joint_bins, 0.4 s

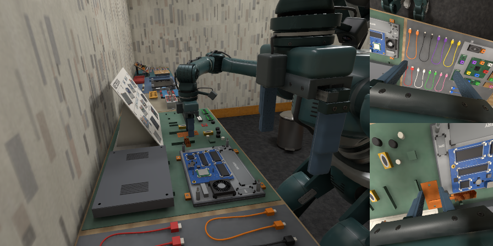R joints 100 42 -95 103 97 -90 60, 453 -171 72, 0 0 -100, -1 100 0, 35. L joints 143 59 -115 98 -61 108 -142, 398 325 266, 0 0 -100, 0 100 0, 110. Torso joints 264. Base. Camera 570 576 407, -12 -92 -37, -99 15 -5

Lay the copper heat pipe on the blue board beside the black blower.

125 73 130 110 129 133 167 70 127 129 128 129 127 127 128 255 130 128 128 128
